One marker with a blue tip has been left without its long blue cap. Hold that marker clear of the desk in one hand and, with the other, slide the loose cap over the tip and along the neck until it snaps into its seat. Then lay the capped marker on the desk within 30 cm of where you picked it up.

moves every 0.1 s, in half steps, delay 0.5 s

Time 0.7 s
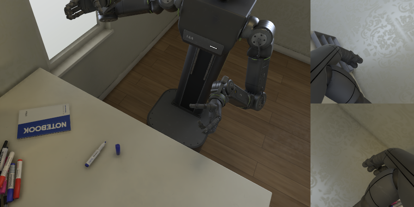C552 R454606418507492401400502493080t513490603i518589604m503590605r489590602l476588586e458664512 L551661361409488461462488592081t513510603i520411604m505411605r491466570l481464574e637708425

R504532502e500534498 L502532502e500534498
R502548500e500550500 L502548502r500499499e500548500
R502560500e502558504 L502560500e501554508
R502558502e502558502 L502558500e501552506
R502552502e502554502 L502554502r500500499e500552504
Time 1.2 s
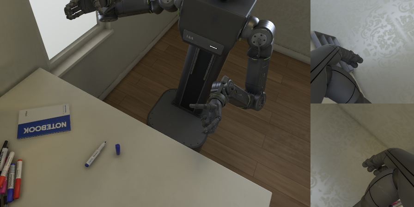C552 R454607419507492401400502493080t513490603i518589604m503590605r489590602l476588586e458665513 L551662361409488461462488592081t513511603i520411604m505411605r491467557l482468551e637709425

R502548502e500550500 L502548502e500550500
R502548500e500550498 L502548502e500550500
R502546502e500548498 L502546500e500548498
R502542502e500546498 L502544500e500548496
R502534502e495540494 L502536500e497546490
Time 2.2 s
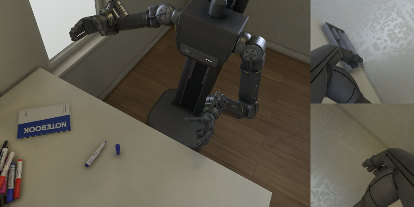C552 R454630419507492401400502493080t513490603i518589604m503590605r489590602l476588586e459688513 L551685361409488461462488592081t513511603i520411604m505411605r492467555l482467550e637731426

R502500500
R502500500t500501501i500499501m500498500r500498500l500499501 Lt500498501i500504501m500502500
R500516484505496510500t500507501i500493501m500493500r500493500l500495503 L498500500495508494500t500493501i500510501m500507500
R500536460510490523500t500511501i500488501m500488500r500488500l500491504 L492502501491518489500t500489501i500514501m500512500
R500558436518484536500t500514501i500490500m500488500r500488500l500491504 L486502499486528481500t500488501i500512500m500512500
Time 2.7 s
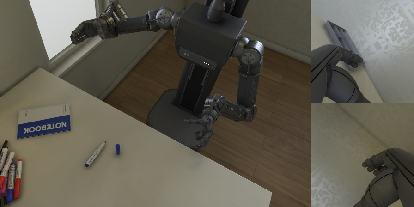C552 R454631419507492401400502493080t513490603i518589604m503590605r489590602l476588586e458689512 L551686361409488461462488592081t513511603i520411604m505411605r492467555l482467550e637733425

R500572420523478544500t500513500m500488500r500488500l501492503 L480502500483534476500t500488500i500511500m500512500
R499580412525476550500t500512500i500493499m500488500r500488500l500491502 L474500501481538472500t500488500i500510500m500512500
R499584410528474556500t500510500i500489500m500489500r500489500l500491501 L470500501479540468500t500490500i500504500m500510500
R499586410528472557500t500505500m500495500r500495500e490478479 L466498499476540466500t500495500i500504500m500505500
R499584414530472557500t500504500i500495500m500496500r500497500l500495500 L464498500474538466500t500501500i500501500m500501500
R498580418530472559500t500501500i500500499m500499500 L460498500474538466500t500496499i500504499m500502499l500500499
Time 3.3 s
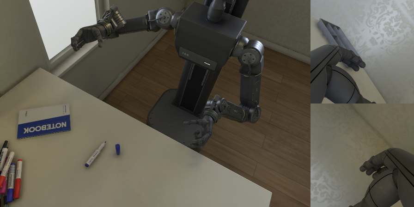C552 R454639410514502401402488486062t513502605i518576606m503577605r490577602l476579590e459691512 L549687362404494472472497596062t513499605i520426605m505423605r492467555l482467550e644728418

R500578422530472559500t500506499i500498499m500497499 L456498500474538464500t500498500i500501500m500501500
R501574426528472559500t500499500i500499500m500499500r500499500 L452498499472536463500t500495500i500503500m500503500
R501570430528472559500t500505499i500496500m500498500 L448498499472534463500t499500500i500499500m500500501l501500500
R502566436530472559500t500499500i500500501m500500501 L444498500470532463500t500501500e465400433
R500564440530474559500t500499500 L438496500468530463500t500501500m500499500
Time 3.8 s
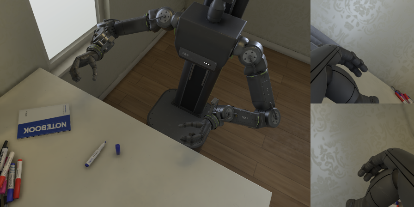C552 R454659390527532409420455460039t513513605i518565606m503566605r490566602l477568592e457687506 L541688362401516501503517599043t513489605i520434606m505433605r492467555l482467550e653711400

R501560446530474559500i500501500m500501500 L430496501466528461500
R503556449528474559500 L422496502466526459500
R503554453530472559500 L414498501464522459500
R506552457530472559500 L406498501462518460500
R506550463530472559500 L398502500460512460500
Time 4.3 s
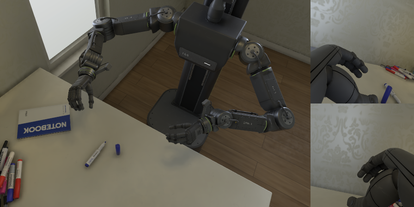C552 R454677374524563426457439434034t513516604i518564605m503564606r490565602l477566592e455675494 L529689363413544519535532588039t512487604i520435605m505435606r492467555l482467550e647690385

R507548469528472559500 L394504501460506460500
R505546473528472559500 L391506499462500460500e358446502
R506544477528472559500e526486441 L393508497462494462500e357450516
R508538483528474557500 L407512497464492461500
R509532487528476556500 L428514499466494463500
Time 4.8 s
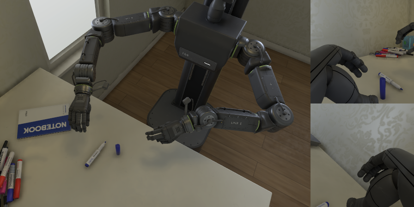C552 R454691363503585447500447415037t513515604i518564605m503564605r490565602l477566592e458670479 L510690362434573517560539570040t513487604i520435605m505434605r492467555l482467550e626674376

R507528493525478548500 L458514504473500469500
R506522495520482540500 L487510507477506474500
R506514499513488527500 L503506508484506483500
hold
L502500504498502498500
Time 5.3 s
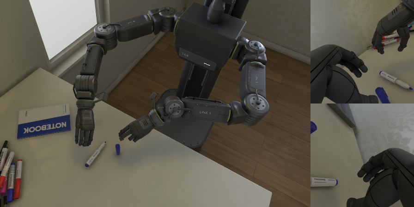C552 R454702358473589464538476411037t513515604i518564605m503564605r490565602l477566592e463667467 L488693360459591493571536560040t513487604i520435605m505434605r492467555l482467550e597664380

hold
hold
L502498502
R502498502
hold
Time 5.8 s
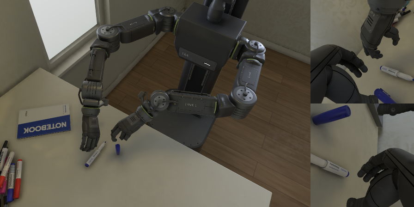C552 R454706357456585471551497414037t513515604i518564605m503564605r490565602l477566592e466666463 L486695360473594482578533553040t513487604i520435605m505434605r492467555l482467550e592661381

L504496504
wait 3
R506504481502500498500 L497516486
R512512461 L489536475
R516526442505498493500 L489562473
R516538438505498491500 L492578479e483542510
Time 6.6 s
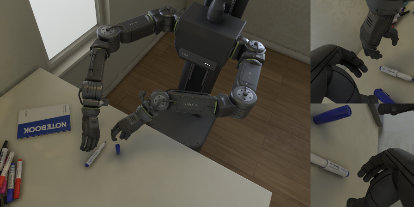C552 R454706357456585470551496414037t513515604i518564605m503564605r490565602l477566592e465666463 L486695361473595482578533553040t513487604i520435605m505434605r492467555l482467550e592661381

R513550454505498493500 L497582490e483540508
R511552473502500496500 L500574498
R507548491 L502560502
R504536500 L502544502
R502522504 L502526502
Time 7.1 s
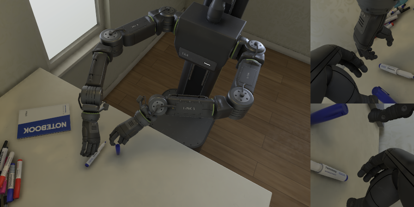C552 R455709349459587472551497414037t513515604i518564605m503564605r490565602l477566592e475668452 L484703357473595482578532553040t513487604i520435605m505434605r492467555l482467550e590667383

L502510502
R504502504
hold
hold
hold
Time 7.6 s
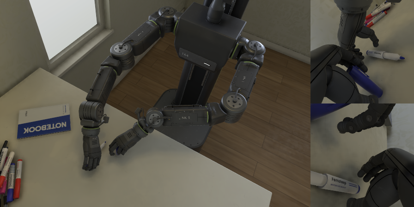C552 R456720344461588473551496414037t513515604i518564605m503564605r490565602l477566592e483674445 L483718356473595482578533553040t513487604i520435605m505434605r492467555l482467550e589673384

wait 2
R501498506 L500498500
R501500508 L500498498
R501502508
R503504506
R502504504
R502498504
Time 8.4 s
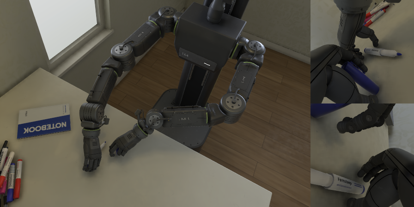C552 R457720344461588473551496414037t513515604i518564605m503564605r490565602l477566592e483674445 L483718356473595482578533553040t513487604i520435605m505434605r492467555l482467550e588673384

hold
hold
hold
hold
hold
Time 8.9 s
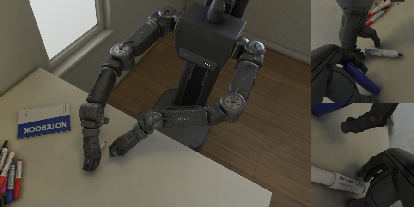C552 R456721344461588473551496414037t512515604i517564605m503564605r490565602l477566592e482674445 L483718355473594482578533553040t513487604i520435605m505434605r492467555l482467550e588673384

Rt500503500i501497500m500497500r500497500l500497500 Lt500498500i500503500m500503500
R502500504t500504500i500498500m500499500r500494500l500494500 Lt500495499i500502500
Rt501509499i500496500m500498500 Lt500498500m500502500
Rt501512498i500493499m500497499r500496500l500496500 Lt500496500i500504500m500505500
Rt501511498i500493499m500496499r500497500l500497500 Lt500496500m500505500
Rt500508498i500493499m500496499r500497500l500497500 Lt500496500i500504500m500505500
Rt500505499m500496500r500497500l500497500 Lt500496500i500504500m500505500
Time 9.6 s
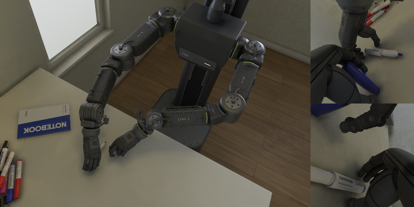C552 R456721344461588473551496414034t513516604i518564605m503563605r490562602l477564592e482674445 L483718355473595482578533553036t513485604i520436605m505436605r492467555l482467550e588673384

Ri500495500r500497500l500497500 Lt500497500i500504500m500505500
Rt500503500m500497500r500497500l500497500 Lt500497500i500504500m500505500
Rt500503499i500496499m500497499 Lt500496500i500504500m500505500
Rt500505499i500495499m500496499r500497500l500497500 Lt500496500i500504500m500505500
Lt500496500i500504500m500505500
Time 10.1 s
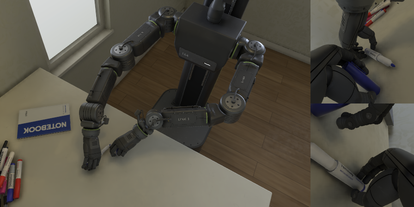C552 R456721344461588473551496414016t514529602i517557604m503559604r490556602l477558592e482674445 L483718355473595482578533553025t513480604i520441605m505443605r492467555l482467550e588673384

Lt500496500i500504500m500505500
Lt500501500m500501500
Rt500505498i500495499r500499500 Lt500496499i500501500m500502499
Rl500499500 Lt501491497i499503498m500503497r500499498l500500498
Lt501487496i499504498m500505497r500500497
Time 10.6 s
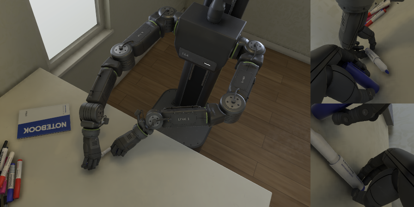C552 R456721344461588473551496414014t514530603i517555605m503557605r490552602l476554592e482674445 L483718355473595482578533553014t513475605i520447605m505450606r492467555l482467550e588673384

R505500508502500498500t500505499m500497500 L502496502i499505498
R510500523507500489500 L502484502r500500498l501500498
R516500541514498478500 L502470502i499506498r500500498
R520500554519498468500t500506498m500496499r500499500 L500450502r500500498l501499498
R524500562520498464500t500507498 L500438500r500500498l500500498
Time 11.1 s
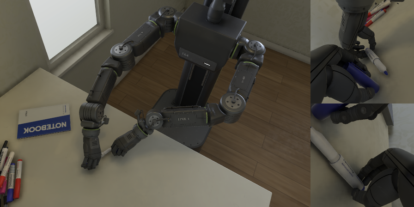C552 R456721344461588473551496414013t514530602i517555605m503557605r490551602l476553592e482674445 L483718355473595482578533553011t513474604i520448605m505452605r492466554l482467548e588673384

R525502564522498462500l500499500 L502440500
R525502564522498462500i500495499 L502452502r500500498l500500498
R524502558520498464500 L502470502
R521502550517498468500t501506498
R513502533512498481500 Lr500499499l500499499
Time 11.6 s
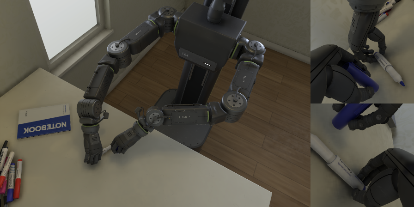C552 R460721352477596482551496414013t513530603i517555605m503556605r490550602l476552592e477674450 L483711355473594482578533553011t513473604i520448605m505452604r492467551l483467546e589670383

R508502517
hold
hold
R504500504500500498500 Lr500499499l500499499
hold
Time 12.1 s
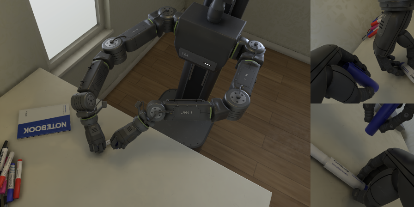C552 R465721364501600495551495414012t512530603i517555605m503556605r490550602l476551592e472676456 L483704356473595482578533553011t513473604i520448605m505452604r492467549l482467544e589667383

hold
R500484502502502498500t503508498i500494499m501495499 L510486501503500506500t501488496i499506498r499499499
R500468502502504498500t503509497i500493498 L516472500503500512500t501487496i499507498m500505498
R496456502503512492500t502508498i500494499r500499500 L524460502506498518500e537492484
R494456503505520485500t500506498m500497499 L528452503508498523500t501487496r500499500
R486458503506528479500i500495499e500480498 L530448503511500529500
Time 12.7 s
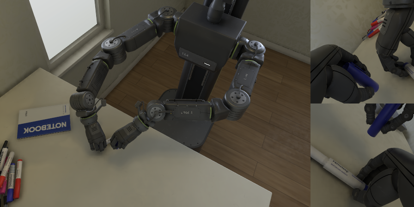C552 R465721365503600495551495414012t512530603i517555605m503556605r490550602l476551592e472676456 L483704356473595482578533553011t513473604i520448605m505452604r492465547l482465543e589667383

R482460504506532477500e496476498 L530446503513500533500
R479464506508534475500t500507498l500499500e498482500 L528448503514500535500
R477468506507534473500 L526450503514498535500
R479476506507534473500 L522458504514498537500
R480480504508534475500 L519464504514498537500
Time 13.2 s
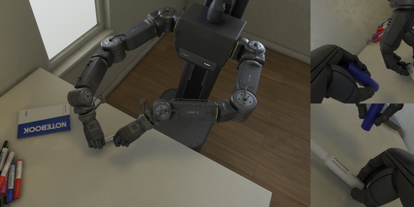C552 R464714365509600497543494410012t514530603i517554605m504555605r490549602l476551592e471673456 L487697356462591485573540555010t513473604i520448605m506452605r491464547l482465542e598666379

R482484504508534475500 L512472503514498537500
R484486504508534475500 L508478503514498537500
R488488505508534475500 L502486504514498537500
R494488505508534475500 L500492504512498535500
R500488502506532477500 L496498504511498533500
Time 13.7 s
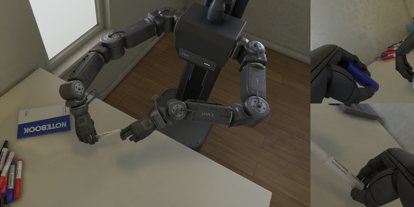C552 R459707366529596498517493402012t514529603i517554605m503555605r490549602l476551592e470670457 L491686356439579494560552561010t513473604i520448605m506452605r491464547l482465542e609672377

R508488501506528479500 L494504505509498529500
R510490501504524483500 L492506503508500523500
R512490501503518486500 L494506503506500519500
L496504502
R506496501502504496500
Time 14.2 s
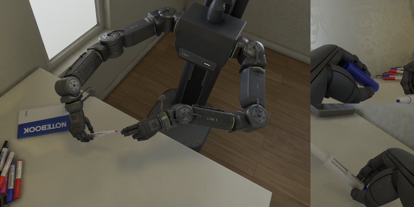C552 R457704366546589494489499401012t514529603i517554605m503555605r490549602l476550592e468670460 L492681357420559500544559567010t513473604i520448605m506452605r491464547l482465542e611686380

L502500502
hold
hold
hold
hold
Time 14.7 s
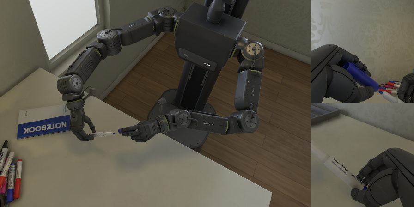C552 R458703365554583489475503403012t514529603i517554605m503555605r490549602l476550592e466670463 L490682358412547503535562571010t513473604i520448605m506452605r491464547l482465542e609695384

R504496504
hold
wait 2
Rt499508498r500499500 L492498501504504496500
L486496499505508491500
L480496500507512489500
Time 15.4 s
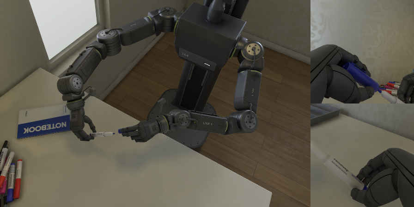C552 R459702365554583489475504403012t514529603i517554605m503555605r490549602l476550592e466670463 L490682358411546503534562571010t513473604i520448605m506452605r491464547l482465542e609696384

L480500498507510489500
L482502500
L486506503
L486510505
L484514506e482498504
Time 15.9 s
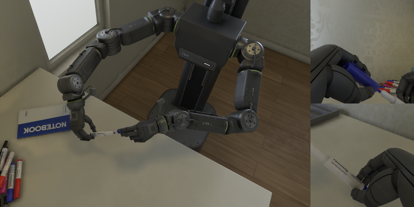C552 R459702365554583489475504403012t513530604i517554605m503555605r490548602l476550592e466670463 L488682358413549506539559571010t513473604i520448605m506452605r491464547l482465542e608690382

Rt502508497i500494498m500496499l500499500 L481516506e479500506
L479518508t502487496i499508497m499504499e475506509
L477520508e471514513
Rt504510497i500494499 L475522509e469512513
Rt503509497 L477518508e471512513
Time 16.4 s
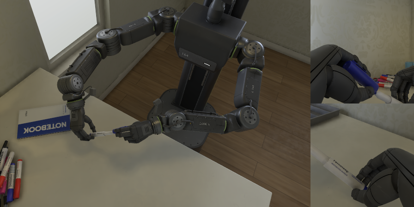C552 R459702365554583489475504403012t511530604i517554605m503555605r490548602l476550592e466670463 L484684358415552511543556571010t513473604i520448605m506452605r491464547l482465542e604687381

L481516508e475510513
L489510507e483508510
Le490504505
L500500502
Lt504488496i498509497
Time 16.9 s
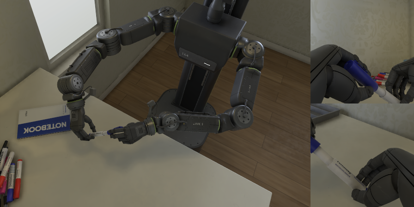C552 R459702365554583489475504403012t513529603i517554605m503555606r490548602l476550592e466670463 L478688359415552511543556571009t512472604i521448605m505452605r491464547l482465542e599689383

hold
Rt502511496 L502498502500502500500t503491497i498507498
Rt503512496i500493498m500496499 L500500502t500497499i499502499m500501499
L498502502t499500500i500499500m500499500
Rt503512496 L494502505t499501500m500498500
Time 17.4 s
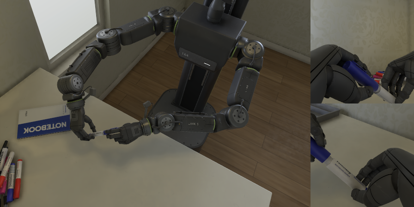C552 R459702365555583489475504403012t513529603i518554606m503555606r490548602l476550592e466670463 L476690360415552511543556571009t512472604i521448605m505452605r491464547l482465542e597690385

L493500507t499502500i501498500m500497500
L493498509t500502500i500498500m500497500
L493498509t501498500i499501500m500501500r500503508l501502508
L493500509t501491498i499504499m500505498r500502507l501502506
L493504507m500506498r500501503l500501503
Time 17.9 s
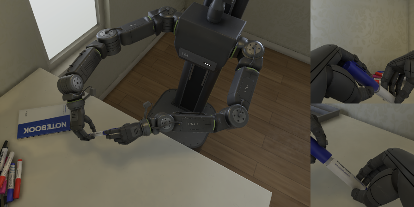C552 R459702365554583489475504403012t513530603i518554606m503555606r490548602l476550592e466670463 L475691360416552511544556570012t513473604i520446605m505452605r491464547l482465542e596690385

L492506505r500500498l500500498
Rt504513495m500495498 L492508505t501491497i499504499m500505498
Rt505515495i499491497m500494498 L490510505t501489497i499505499m500506498r500500498l501499498
Rt505516494i499490497 L490510505t501488496i499506499r500500498l501499498
Rt506517493m501493497 L488510505t501487495i499507498m500506497r500500498
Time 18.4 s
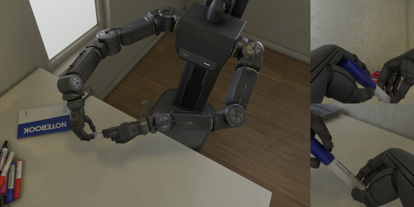C552 R459702365554583489475504403012t513530603i518554606m503555606r490548602l476550592e466670463 L473691362415552511544556571012t513473604i520446605m505450605r492466553l482467548e594690386

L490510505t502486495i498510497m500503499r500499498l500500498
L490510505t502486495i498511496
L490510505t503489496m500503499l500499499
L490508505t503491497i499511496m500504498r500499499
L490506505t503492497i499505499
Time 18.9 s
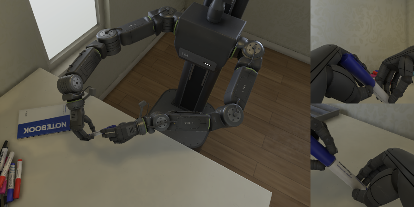C552 R458702365554583489475504403012t512530603i517553605m503555606r490549602l476550592e466670463 L471693362416552511544556570007t512470603i520446605m505455603r492466550l482466545e592691387

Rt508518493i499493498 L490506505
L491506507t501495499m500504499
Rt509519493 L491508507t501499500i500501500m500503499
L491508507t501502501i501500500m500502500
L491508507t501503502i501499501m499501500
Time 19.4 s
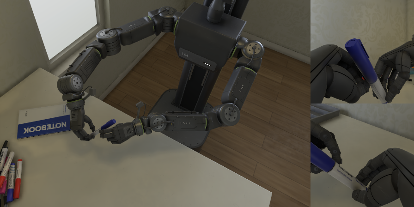C552 R459702366555583489475504403012t511529604i517552605m504555606r490549603l476550592e466670463 L469695363416552511544556571000t513462601i519454602m505457603r492465548l482465543e589692389

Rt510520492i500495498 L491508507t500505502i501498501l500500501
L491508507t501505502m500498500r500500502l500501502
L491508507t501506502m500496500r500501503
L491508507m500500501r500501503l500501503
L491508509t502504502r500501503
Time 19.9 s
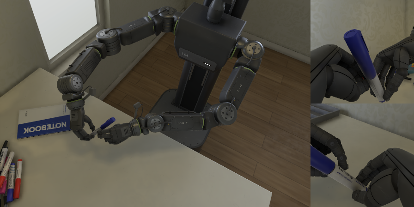C552 R458702366555583489475504403012t510528604i517551605m504555606r490549603l476550592e466670463 L467697363415552511544556571000t512462601i519453604m506456604r492464548l482465543e587693391

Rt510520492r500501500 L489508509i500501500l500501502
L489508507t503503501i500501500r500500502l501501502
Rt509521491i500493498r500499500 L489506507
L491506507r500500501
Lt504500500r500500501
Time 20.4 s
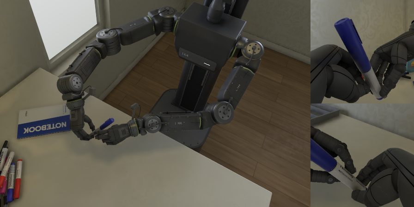C552 R458702366555583489475504403012t512528604i517552605m504555606r490549602l476550592e466670463 L464699364416552511544556571002t510465602i520449605m505454605r492465550l482466546e584694392

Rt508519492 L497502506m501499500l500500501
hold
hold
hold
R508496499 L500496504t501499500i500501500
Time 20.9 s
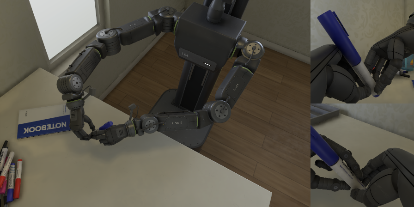C552 R458702366554583489475504403012t514529604i517553605m504554605r490548602l476550592e466670463 L462701364416552511544556571007t509471604i521447606m505456605r492466553l482467548e582694394

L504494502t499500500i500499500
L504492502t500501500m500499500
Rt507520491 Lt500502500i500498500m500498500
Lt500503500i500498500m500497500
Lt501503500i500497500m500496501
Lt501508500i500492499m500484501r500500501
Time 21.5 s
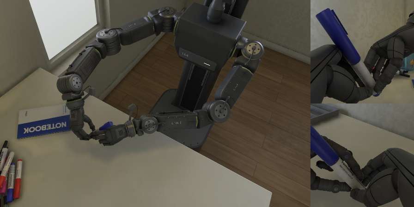C552 R458702366554583489475504403012t514529604i517553605m504554605r490548602l476550592e466670463 L462701364416552511544556571008t511472604i521446606m505455604r492466554l482467549e582694394

Rt505519492 Lt502510500i499488499m500478501l500500501
Li499489499m500476501
L502498502i499492499m500482500r500501501
Lm500487501
L502496500
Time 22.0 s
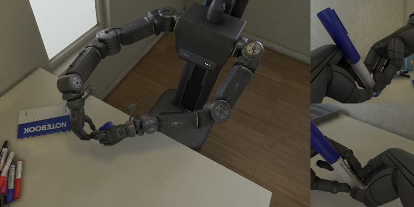C552 R458702366555583489475504403012t515529604i518553605m504554605r490548602l476550592e466670463 L463701364416552511544555571014t510475604i521443606m505454603r492466554l482467549e582694394

Rt504516493i499492498m499494498 L508490497m500503501
Rt504518493i499491498 L516480496i500497501m500509501
Rt503519492i499490497m500494498 L526470495t501500500i500499501m500510500
L532460497i500501501m500506500
Rt502517492i500488496 L536454496498498498500i500503501m500503500
